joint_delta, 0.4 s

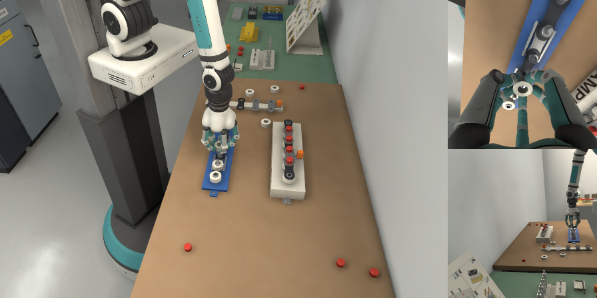R joints 3 27 140 0 14 3, 388 -18 923, 0 0 -100, 99 -11 0, 30, tips 0 -20 147, 20 -6 146, 14 20 147, -14 20 147, -22 -6 147. Torso joints 793. Base. Camera 805 -648 1620, -39 61 -69, 85 53 0

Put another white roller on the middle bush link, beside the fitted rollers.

R499519495499485500485t500515492i484507491m486482489r511481489l519509489 B500500500
